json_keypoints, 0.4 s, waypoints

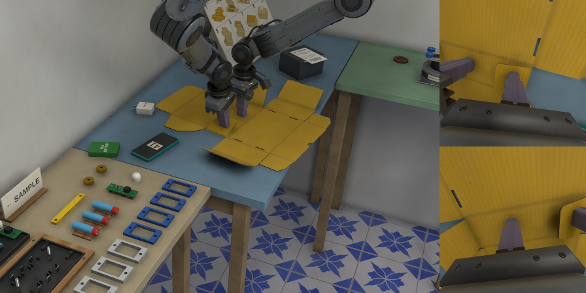R 379 -56 15, 0 -1 -100, -35 94 -1, 0. L 335 44 29, 10 -25 -96, -35 90 -27, 0. Base. Camera -846 955 913, 67 -51 -54, -58 -81 4
{"right": {"points": [378.4, -55.2, 134.8, 382.2, -65.4, 14.9, 375.2, -46.7, 14.7]}, "left": {"points": [323.5, 74.4, 144.3, 331.9, 53.1, 26.1, 338.9, 35.1, 31.5]}, "base": [0.0, 0.0, 0.000]}

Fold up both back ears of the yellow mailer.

{"right": {"points": [377.8, -54.0, 134.8, 381.8, -64.6, 14.9, 374.5, -45.0, 14.7]}, "left": {"points": [323.9, 73.3, 135.8, 330.6, 56.4, 16.2, 341.1, 29.5, 24.4]}, "base": [-0.1, 0.2, 0.000]}
